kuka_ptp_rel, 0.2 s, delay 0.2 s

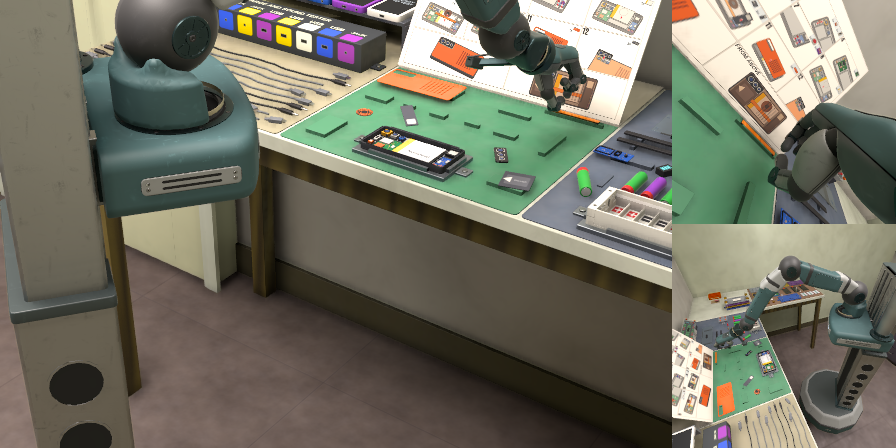R joints -20 62 83 -20 -15, 741 253 56, 37 -3 -93, 81 51 30, 1, tips 18 34 105, 19 56 106, 6 44 73. Torso joints 694. Base. Camera -100 -1131 767, 26 82 -51, 95 -30 0

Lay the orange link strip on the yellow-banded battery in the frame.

PTP_REL {A1 0.64, A2 5.09, A3 -8.69, A4 3.07, A5 -1.79}
GRIP(2.2)
